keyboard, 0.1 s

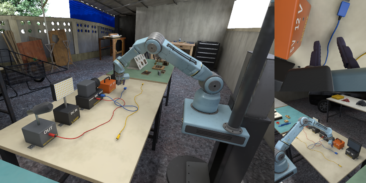R -127 431 1132, -9 94 33, 96 -1 28, 34. Base. Camera 508, 2 40 92, 100 -5 0

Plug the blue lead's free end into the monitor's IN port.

> d7 f2 w14 e4
